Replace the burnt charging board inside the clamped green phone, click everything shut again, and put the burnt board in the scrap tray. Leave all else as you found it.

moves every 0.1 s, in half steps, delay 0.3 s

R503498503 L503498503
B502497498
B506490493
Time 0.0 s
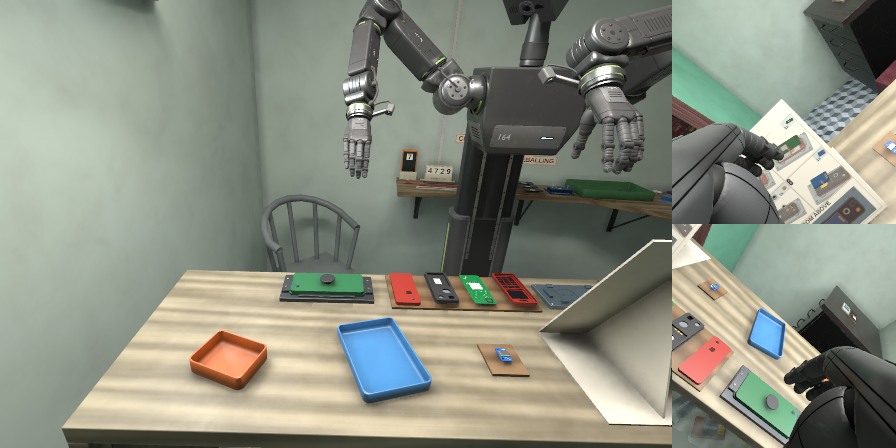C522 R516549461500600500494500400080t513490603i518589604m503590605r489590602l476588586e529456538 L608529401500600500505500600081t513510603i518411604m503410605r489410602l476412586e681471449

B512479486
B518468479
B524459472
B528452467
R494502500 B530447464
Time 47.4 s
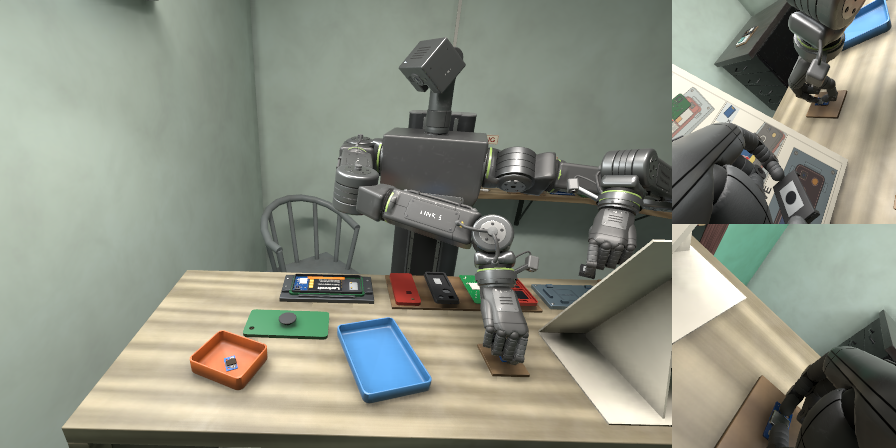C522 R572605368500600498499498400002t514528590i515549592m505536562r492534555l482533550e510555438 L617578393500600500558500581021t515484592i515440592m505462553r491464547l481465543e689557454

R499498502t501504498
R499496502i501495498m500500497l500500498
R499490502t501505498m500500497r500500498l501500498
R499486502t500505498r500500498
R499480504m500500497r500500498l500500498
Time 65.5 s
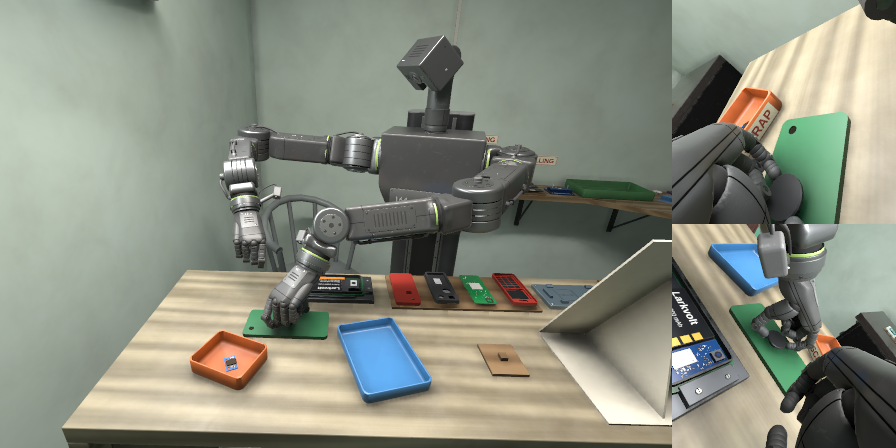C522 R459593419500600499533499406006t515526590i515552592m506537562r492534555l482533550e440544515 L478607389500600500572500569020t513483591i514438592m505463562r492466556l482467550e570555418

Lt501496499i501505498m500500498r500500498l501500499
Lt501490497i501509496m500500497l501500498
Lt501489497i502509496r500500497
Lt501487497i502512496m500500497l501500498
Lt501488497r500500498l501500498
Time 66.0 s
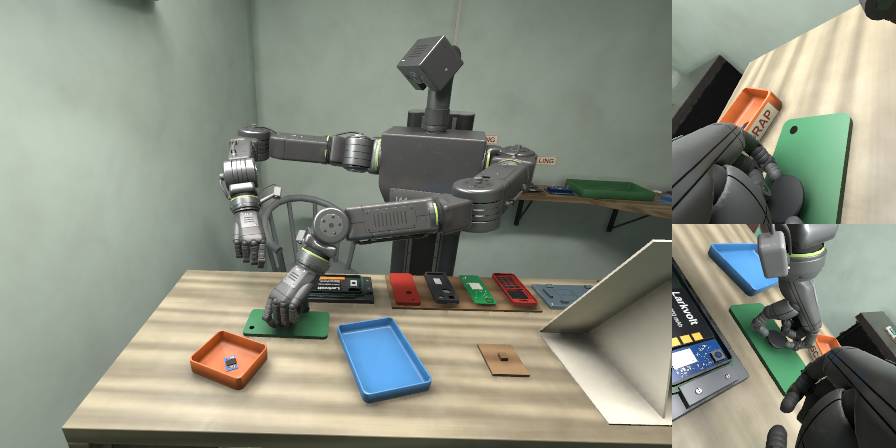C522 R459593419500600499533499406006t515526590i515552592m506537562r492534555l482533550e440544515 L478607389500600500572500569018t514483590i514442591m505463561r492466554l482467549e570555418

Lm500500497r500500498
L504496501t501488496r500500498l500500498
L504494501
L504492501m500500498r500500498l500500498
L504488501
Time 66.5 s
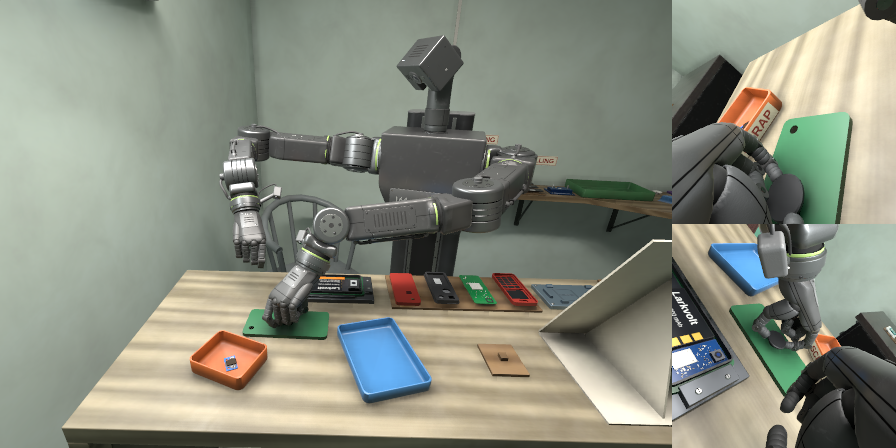C522 R459593419500600499533499406006t515526590i515552592m506537562r492534556l482533550e440544515 L478607389500600500572500569016t514481591i514442592m505463556r492466551l483467546e570555418

L504482501
L504478501i502513495m500499498r500499498l500499499
L503472503
L503470503
L503470503
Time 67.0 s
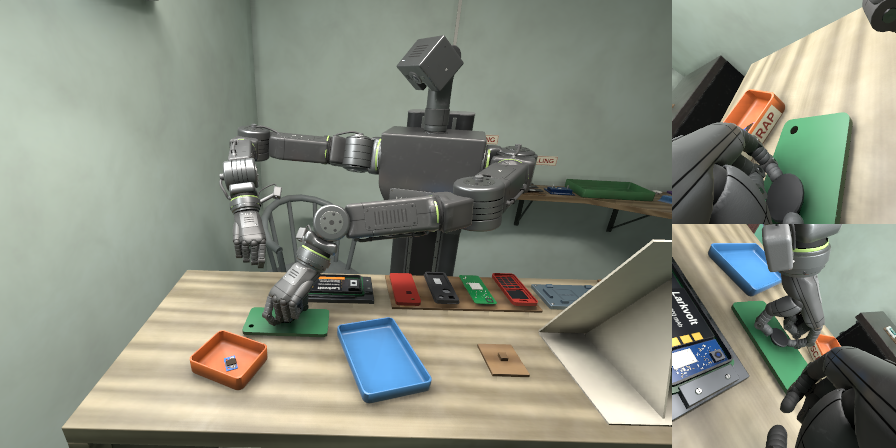C522 R459593419500600499533499406006t515526590i515552592m506537562r492534555l482533550e440544515 L479604389500600500572500569016t514481591i514442592m505463554r492466549l482467544e571554417

L502474501
L502482501
hold
hold
hold
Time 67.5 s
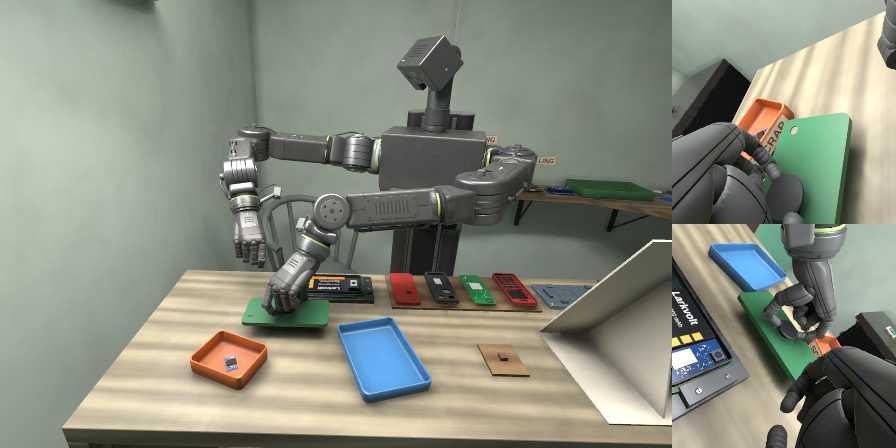C522 R459593419500600499533499406006t515526590i515552592m506537562r492534555l482533550e440544515 L478599389500600500572500569017t514481591i514442592m505462553r492466548l482466543e571551417

L503488503
L506476507
L517464523
L530458545500498500500
L547466575
L562480598
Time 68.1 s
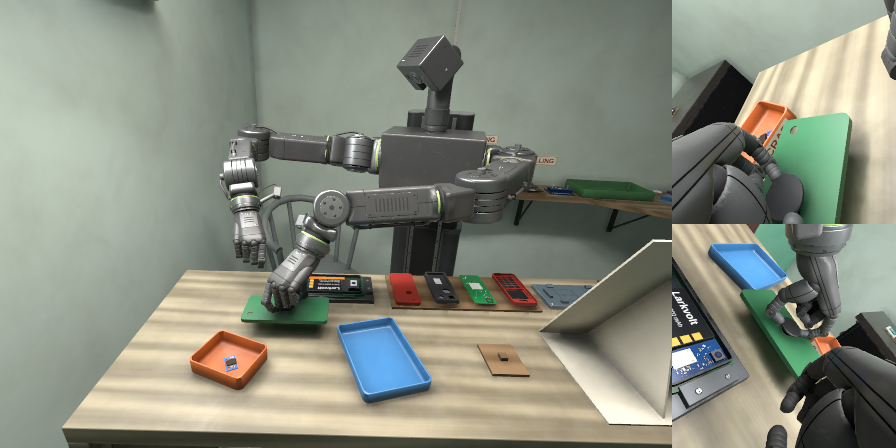C522 R459593419500600499533499406006t515526590i515552592m506537562r492534555l482533550e440544515 L479597389500600500572500569017t514481591i514442592m505462553r492466548l482466543e572549417

L569492611500498500500
L572498617e548466480
L567504606502498501500e535466487
L556510589502498501500e521464495
L540518560e508472501
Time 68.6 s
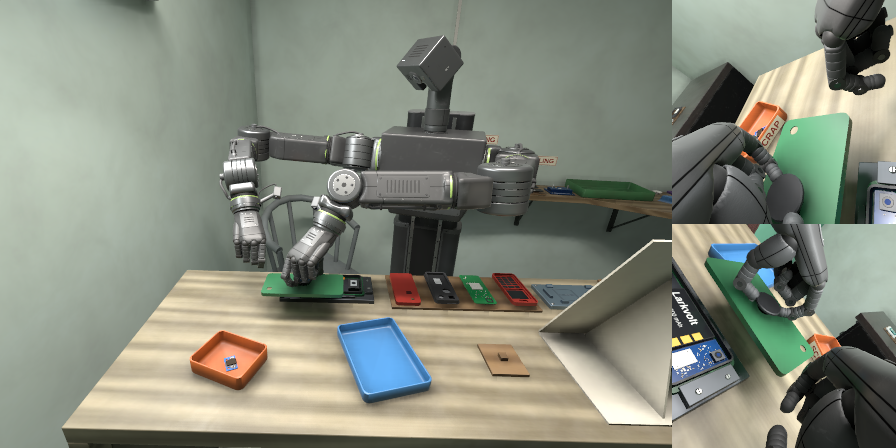C522 R459593419500600499533499406006t515526590i515552592m506537562r492534555l482533550e440544515 L488592405499600499572501570017t514481591i514442592m505462553r492466548l482466543e582543411

L522524534e499482504
L510520514e497492503
hold
hold
hold
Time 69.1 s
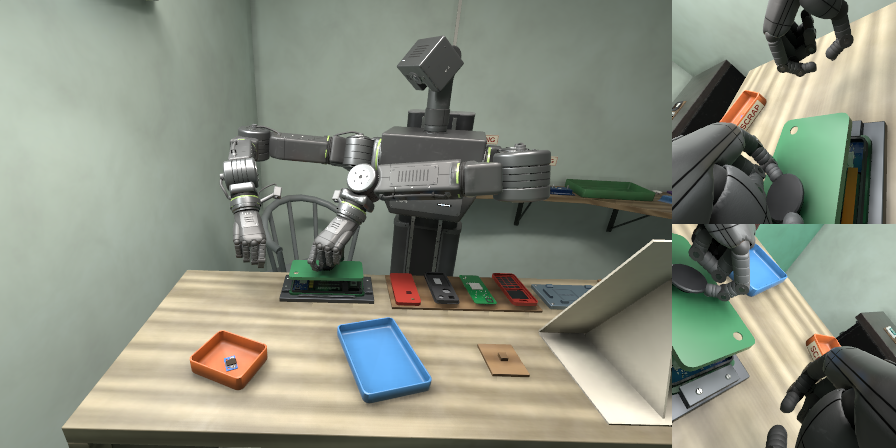C522 R459593420500600499533499406006t515526590i515552592m506537562r492534555l482533550e440545515 L497595419498600500571501571017t514481591i514442592m505462553r492466548l482466543e585538410

hold
L503502503497500501500
L505508504495502502500
L506514507492502504500
L508518507490502505500
L508520507
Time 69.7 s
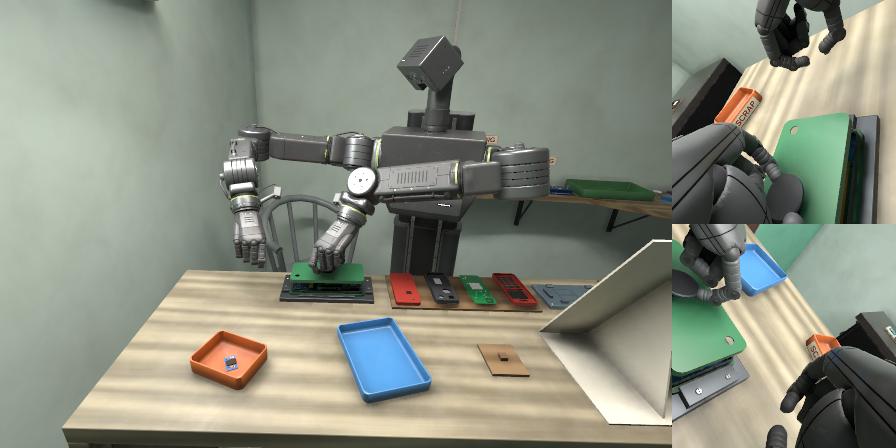C522 R459593419500600499533499406006t515526590i515552592m506537562r492534556l482533550e440544515 L497597420498600499571502571017t514481591i514442592m505462553r492466548l482466543e585538411

L507518505
L505514504497500501500
L502508501
hold
L500502500
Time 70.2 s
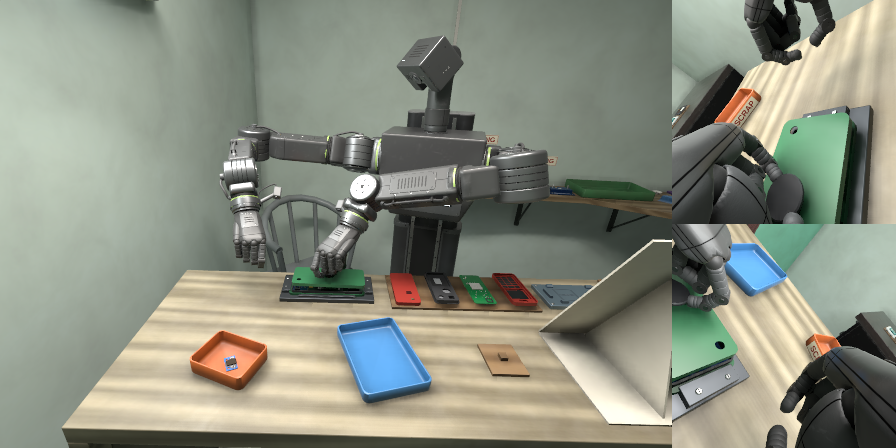C522 R459593419500600499533499406006t515526590i515552592m506537562r492534555l482533550e440544515 L498600421496600495571506570017t514481591i514442592m505462553r492466548l482466543e584539410

L498500499
L496500499
hold
L499500497499500497500
hold
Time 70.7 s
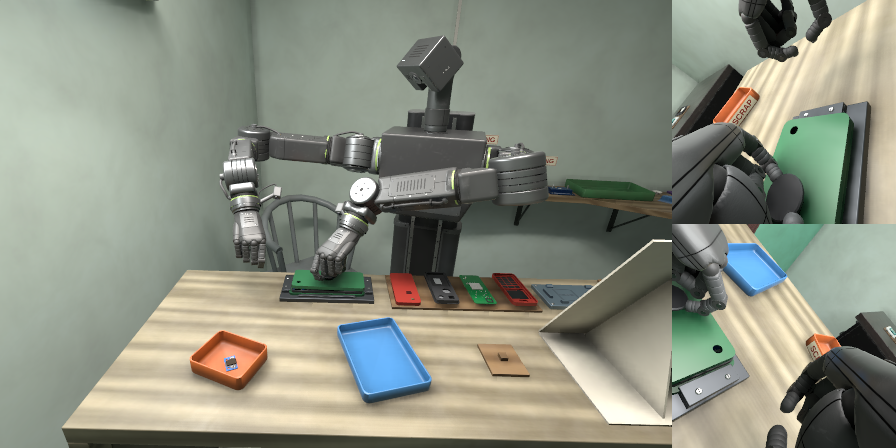C522 R459593419500600499533499406006t515526590i515552592m506537562r492534555l482533550e440544515 L497601420496600494571507570017t514481591i514442592m505462553r492466548l482466543e584540411

L501498496
L503498497500498500500
L503498497502498501500
L503500497506498502500
L503502497508500501500
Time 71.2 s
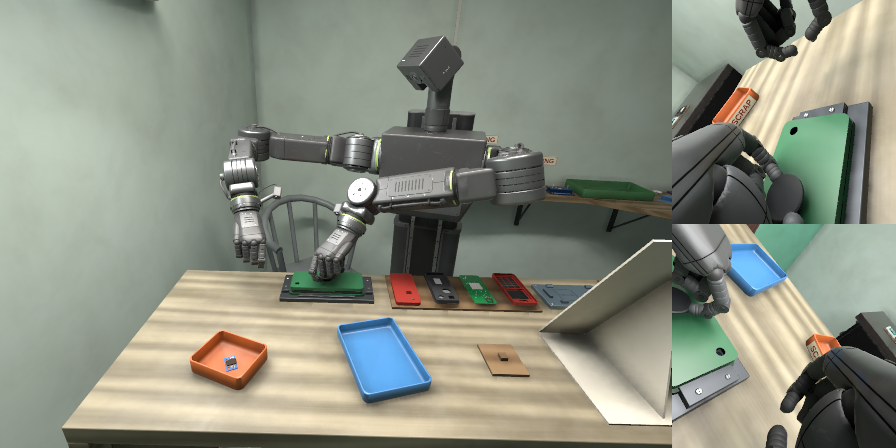C522 R459593419500600499533499406006t515526590i515552592m506537562r492534555l482533550e440544515 L496602420497600494571506570017t514481591i514442592m505462553r492466548l482466543e583540411

L503502499508500501500
L502502501508500501500
L504502501
L504502501
L506500502
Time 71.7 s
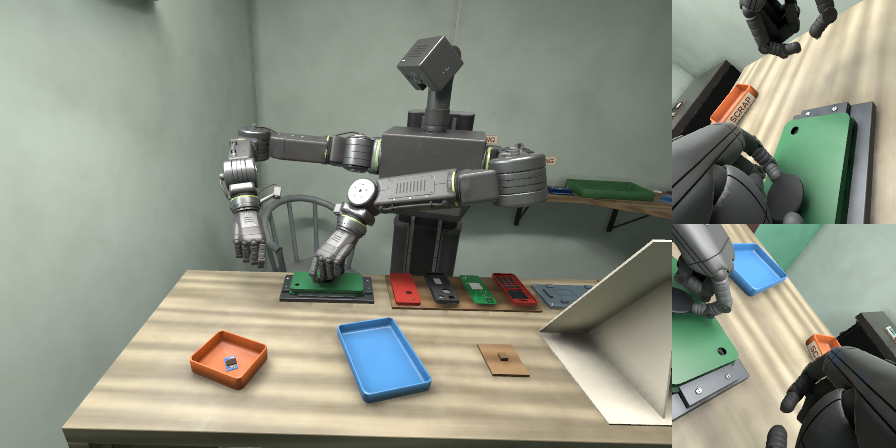C522 R459593419500600499533499406006t515526590i515552592m506537562r492534555l482533550e440544515 L497602419497600498571504570017t514481591i514442592m505462553r492466548l482466543e584541410

L507500503
L507500503501500498500
L505500504
L503500503
L501500503499500497500
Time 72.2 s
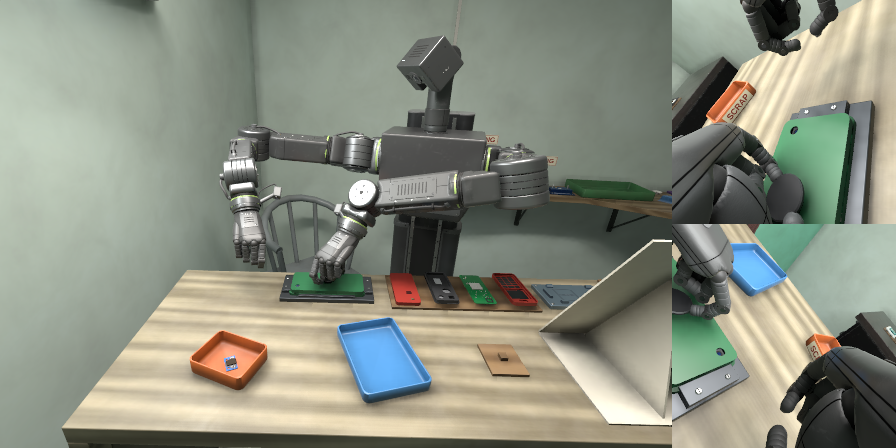C522 R459593419500600499533499406006t515526590i515552592m506537562r492534555l482533550e440544515 L497603419497600500571503571017t514481590i514442592m505462553r492466548l482466543e585541410

hold
hold
L501500503500500500500
hold
hold
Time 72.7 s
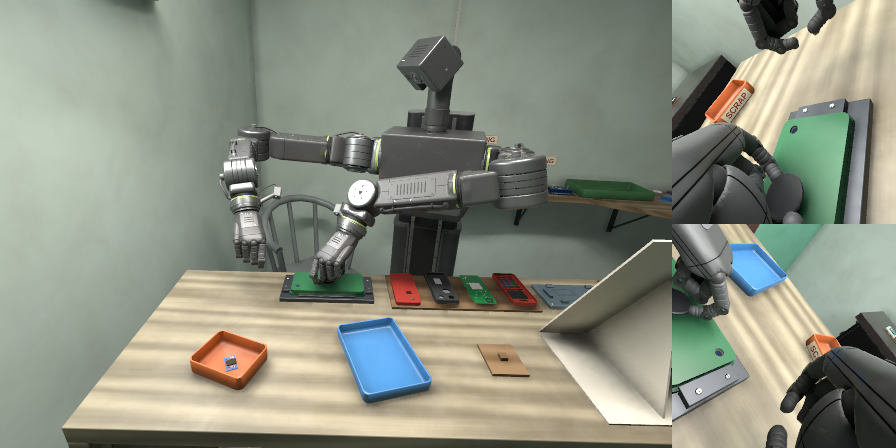C522 R459593419500600499533499406006t515526590i515552592m506537562r492534555l482533550e440544515 L497603419498600500571501571017t514481590i514441592m505462553r492466548l482466543e584541410

L504506501
L504510501
L504516501
L504518501
L504520501
L502522501
L502524501
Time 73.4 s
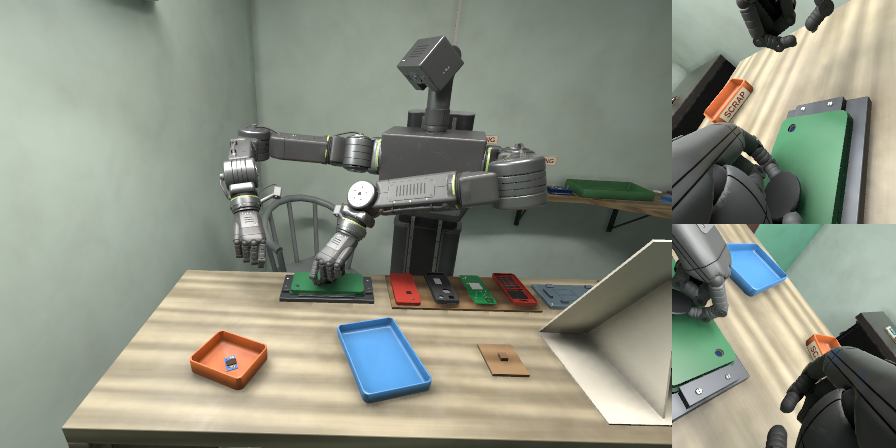C522 R459593420500600499533499406006t515526590i515552592m506537562r492534555l482533550e440544515 L497604420498600500571502571016t514481590i514442591m505462553r492466548l482466543e584542410

L502522501
hold
L502518501
L502512501
L502502501
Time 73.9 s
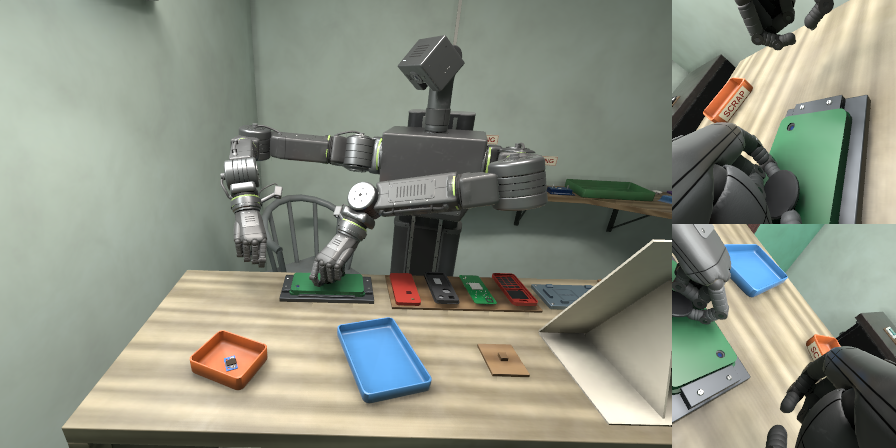C522 R460593420500600499533499406006t515526590i515552592m506537562r492534555l482533550e440544514 L497604420498600500571502571015t514480589i514442590m505462553r492466548l482466543e584542410

L502496501
L502490501
L504488501
L504488501
hold
hold
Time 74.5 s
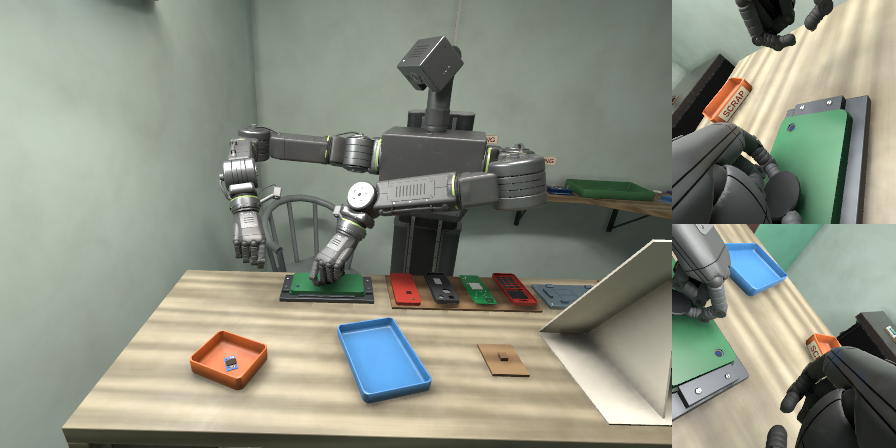C522 R459593419500600499533499406006t515526590i515552592m506537562r492534555l482533550e440545515 L497604419499600500571501571015t514480590i514442591m505462553r492466548l482466543e584542410

hold
hold
hold
Li503514493r500499499l500499499
R503494503t499495500i499506499 Lt500495498i501507497r500499500
R500484506t498489501i498511500 L504496501t499500500i500501500r500501500l500500501
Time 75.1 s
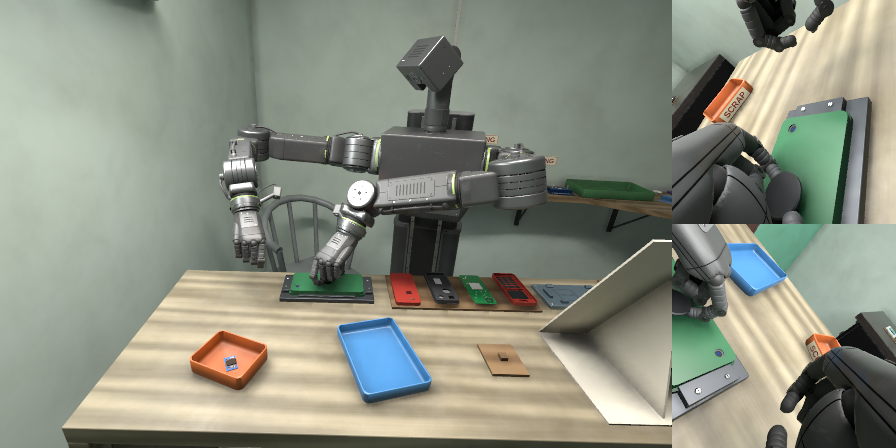C522 R459593419500600499533499406006t515526590i515552592m506537562r492534555l482533550e440544515 L497603419499600500571501571016t514480590i514441593m505462553r492466548l482466543e584541410

R496470509t498485502i498515500 L503498503t500501500i500499500r500501500l500501501
R493456514t498487501i498513501 Lt500502500i500499500
R489446517 Lt500502499i500499499
R487440518t500496500 Lt499503499i499498499
R486436520i500501500 L502494501t498508500i499492498m500501503r500500503l501501502
R486436520 L504486501t499509502i499490499m500500505r500501503l501501503
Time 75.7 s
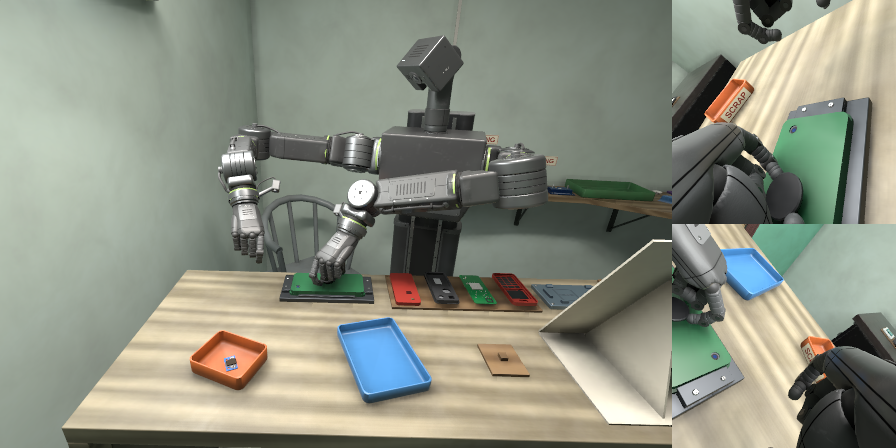C522 R458587421500600499533499406031t512510592i513570592m506537562r492534556l482533550e440544517 L497603420498600500571501571020t514483591i514438593m505462553r492466548l482466544e584541410

R489442519 L504468501i499493500m500500505r500500505
R491452514 L506446502m500500505
R496466511 L514426503500496500500m500501504l500500503
L526412504500490500500i500501500m500501503r500500502l500500503e518430509
L543412505500478500500e523406517
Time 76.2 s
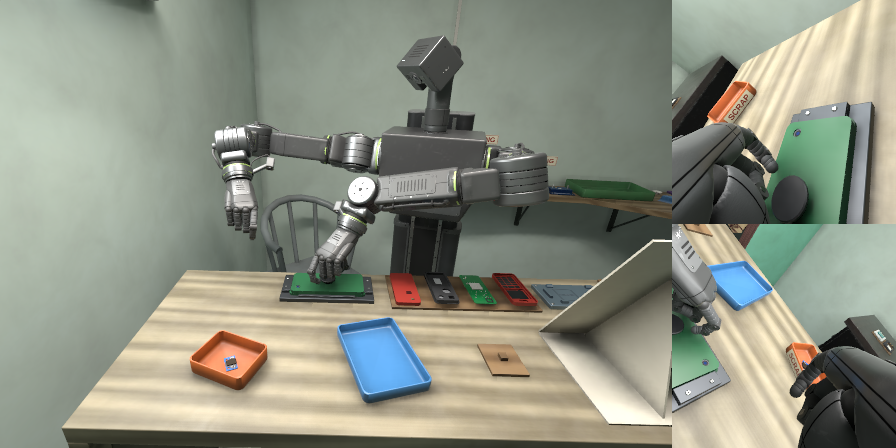C522 R455575425500600499533499406033t513508592i512571592m506537562r492534556l482533550e441543520 L497599420498600500571501571034t512492592i512429592m505463559r492466552l482467547e585539410

L559420507501468498500m500500501r500500502e526390529
L570432512501460498500l500500501e526386538
R502498501 L577440512501456496500e530386545
L576446509501458498500e530394550
L569452509501462498500e528408551
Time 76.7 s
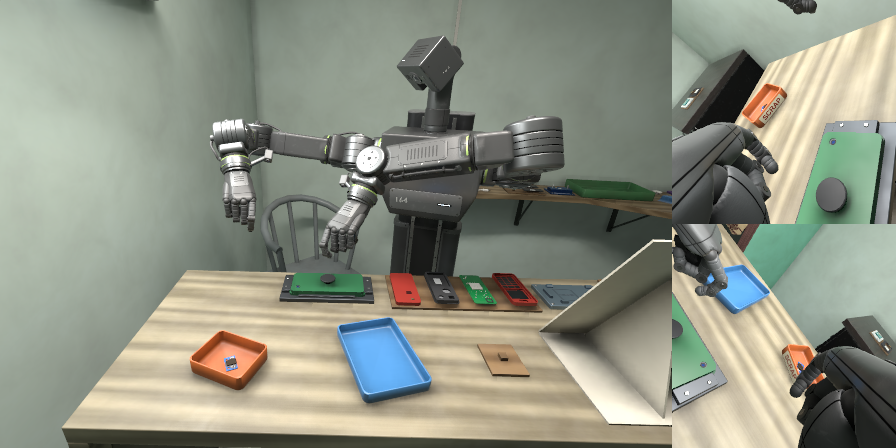C522 R454573425500600499533499406033t513508592i512571592m506537562r492534556l482533550e441543520 L505583421498600500559501580033t512492592i512430592m505464562r492466555l482467550e590521414

L557462507501470498500e524426545
L543472505501478498500e516446538
L528482504501486498500e507466526
L516492502501492498500
L508496501
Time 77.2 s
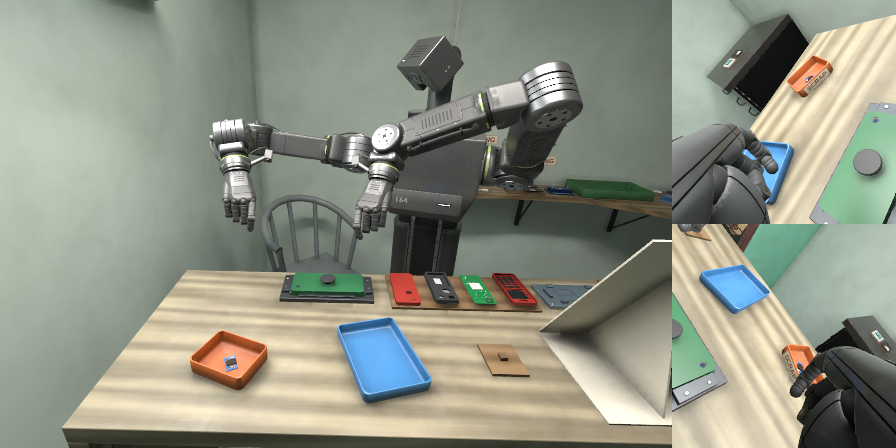C522 R454573425500600499533499406033t513508592i512571592m506537562r492534555l482533550e441543520 L518574422499600500538501592033t512492592i512430592m505463562r492466555l482467550e596503423

hold
hold
hold
hold
hold
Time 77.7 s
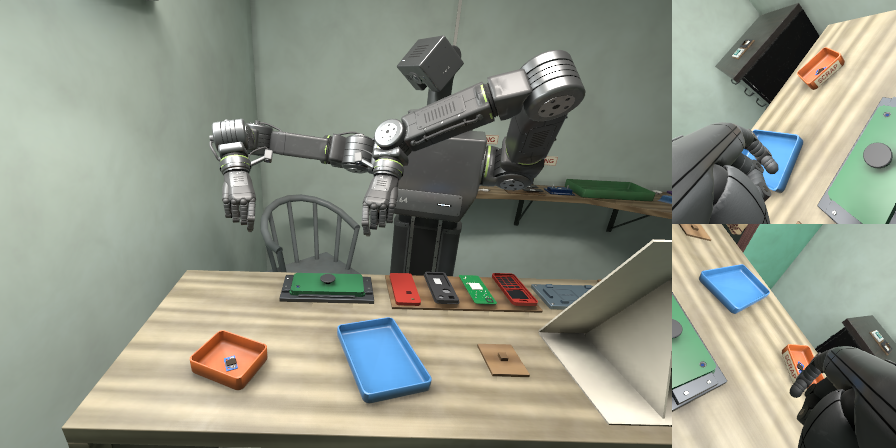C522 R454573425500600499533499406033t513508592i512571592m506537562r492534556l482533550e441543520 L519573422500600500535500594033t512492592i512430592m505463562r492466555l482467550e596501425

hold
hold
hold
hold
hold
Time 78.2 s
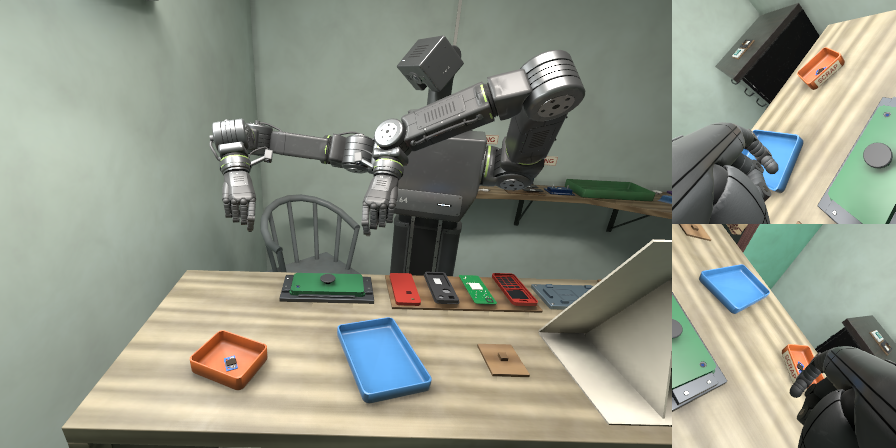C522 R454573425500600499533499406033t513508592i512571592m506537562r492534556l482533550e441543520 L519573422500600500535500594033t512492592i512430592m505463562r492466555l482467550e596501425

done
